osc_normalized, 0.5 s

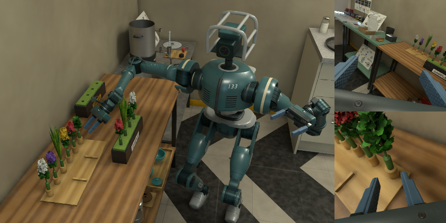R 492 -553 78, 75 -32 -59, -41 -91 -2, 38. L 298 339 285, 82 -56 -12, -56 -83 4, 110. Base. Camera 1485 428 1080, -73 -39 -56, -47 88 0

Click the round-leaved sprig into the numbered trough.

[0.203, -0.098, -0.050, -0.035, 0.018, 0.001, 0.31, 0.000, 0.000, 0.000, 0.000, 0.000, 0.000, -1.00, 0.000, 0.000, 0.000]
